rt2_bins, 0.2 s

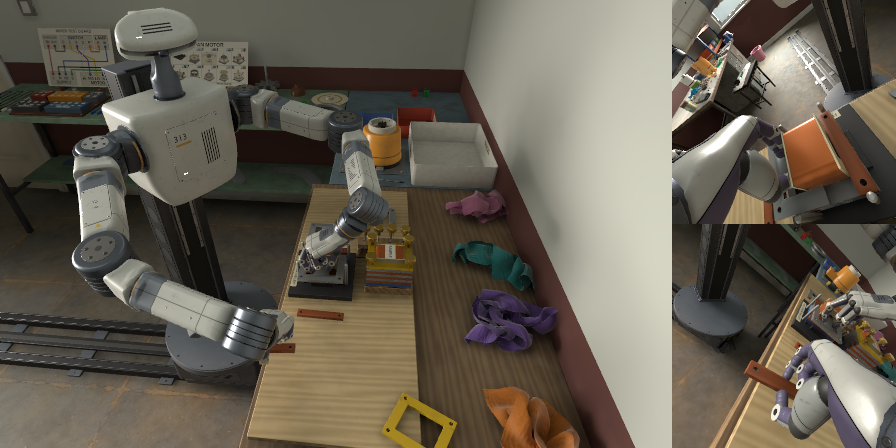R 615 -230 78, 0 0 -100, -56 83 0, 6, tips 17 32 107, 18 61 109, 7 45 63, -10 43 56, -22 42 51. L 545 19 92, -3 0 -100, 76 65 -2, 22, tips 14 -30 123, 23 -65 125, 7 -69 125, -10 -42 56, -22 -41 51. Base. Camera 1062 -536 807, -51 61 -61, 77 63 -2

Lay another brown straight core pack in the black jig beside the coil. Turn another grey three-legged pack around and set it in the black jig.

0 128 128 128 128 128 128 255 129 127 128 128 128 127 128 128 128 128 128 128 128 128 128 128 128 128 128 128 128 201 126 150 135 129 115 131 128 115 132 128 128 132 128 130 132 128 128 128
